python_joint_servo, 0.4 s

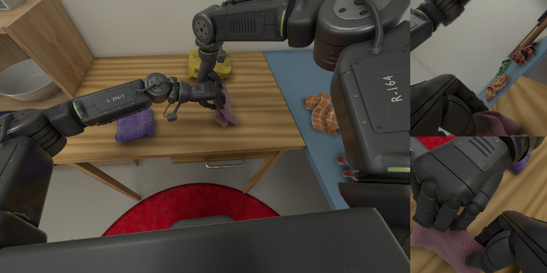R joints 108 13 -120 69 116 -73 -42, 565 -94 878, 0 -61 -80, 1 80 -61, 5, tips 13 25 106, 18 44 106, 3 43 106, -11 39 102, -24 40 92. L joints 72 31 -85 96 -47 27 111, 480 -93 879, 7 -61 -79, 7 80 -60, 6, tips 10 -25 104, 18 -43 106, 3 -44 108, -11 -41 104, -24 -40 92. Torso joints 604. Base. Head -6 57. Camera 124 -7 1264, 53 -5 -84, -10 -100 0
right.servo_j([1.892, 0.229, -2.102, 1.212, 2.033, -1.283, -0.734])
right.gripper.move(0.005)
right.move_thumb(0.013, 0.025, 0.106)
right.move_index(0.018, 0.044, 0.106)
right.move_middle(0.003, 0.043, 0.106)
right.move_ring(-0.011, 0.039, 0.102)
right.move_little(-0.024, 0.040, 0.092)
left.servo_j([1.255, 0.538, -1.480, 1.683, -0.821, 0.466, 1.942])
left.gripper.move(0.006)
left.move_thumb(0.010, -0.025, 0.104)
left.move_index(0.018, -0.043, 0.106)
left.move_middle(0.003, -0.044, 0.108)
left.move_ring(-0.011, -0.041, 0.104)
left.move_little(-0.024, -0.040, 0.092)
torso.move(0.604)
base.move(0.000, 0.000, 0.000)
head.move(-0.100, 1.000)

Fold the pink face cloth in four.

right.servo_j([1.874, 0.163, -2.098, 1.167, 2.042, -1.280, -0.710])
right.gripper.move(0.000)
right.move_thumb(0.016, 0.055, 0.093)
right.move_index(0.016, 0.028, 0.099)
right.move_middle(0.004, 0.034, 0.102)
right.move_ring(-0.011, 0.038, 0.102)
right.move_little(-0.023, 0.041, 0.092)
left.servo_j([1.219, 0.605, -1.451, 1.712, -0.799, 0.504, 1.897])
left.gripper.move(0.000)
left.move_thumb(0.015, -0.052, 0.094)
left.move_index(0.015, -0.026, 0.098)
left.move_middle(0.004, -0.031, 0.101)
left.move_ring(-0.011, -0.038, 0.102)
left.move_little(-0.023, -0.041, 0.092)
head.move(-0.100, 0.998)
